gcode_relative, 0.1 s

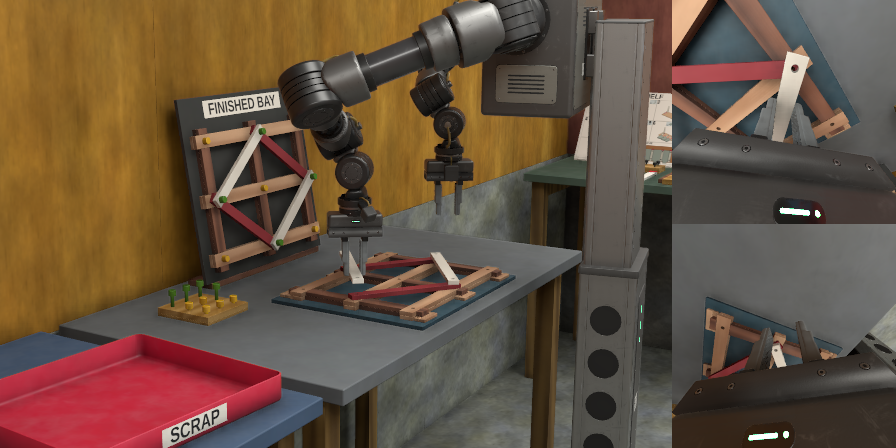R 301 -220 932, 0 0 -100, -91 -42 0, 33. L 387 190 876, 0 1 -100, 89 45 0, 22. Base. Camera -353 2195 1432, 35 -91 -21, -93 -36 0

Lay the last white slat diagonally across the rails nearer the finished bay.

T2 G91 G1 X0.3 Y-1.0 Z-4.7 A0.0 B0.3 C-0.1 S0.3
